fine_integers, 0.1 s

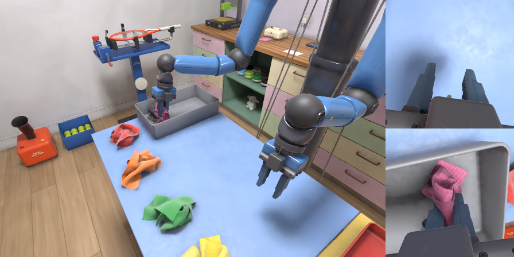R 535 -341 81, 21 0 -98, 98 0 21, 14. L 498 220 133, 26 3 -97, 9 -100 -1, 40. Base. Camera 850 402 607, -42 -66 -62, -83 56 -3
53470,-34082,8107,21065,21156,2230,1383,49833,21992,13260,-30949,-1376,-4077,3976,0,0,0

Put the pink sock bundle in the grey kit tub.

51879,-34072,6851,21295,21387,1837,740,49805,22008,13273,-30951,-1377,-4082,3976,-7,-2,2
